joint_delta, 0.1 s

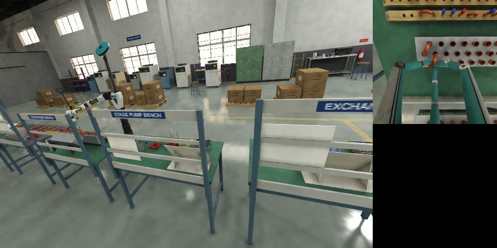R joints 68 54 -70 90 77 -91 -26, 614 -384 206, 0 0 -100, 51 86 0, 10, tips 0 -18 200, 7 5 199, -7 4 199. Torso joints 443. Base. Camera 2020 2132 1079, -83 -37 -41, -35 93 -13

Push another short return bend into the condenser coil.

R499500500499500501497496t500503499i500498500m500498499 B500500500
